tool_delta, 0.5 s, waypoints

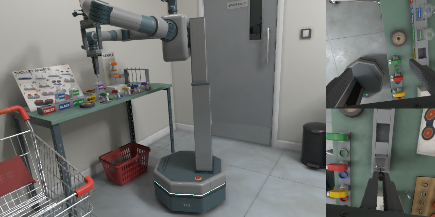R -508 186 1825, 0 100 0, -74 0 67, 11. L -430 5 1545, 0 100 0, -80 0 61, 128. Base. Camera 1222, -2 26 96, 100 8 0

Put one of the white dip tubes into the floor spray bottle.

R500500521500500500496 L500500500500500500500 B500500500
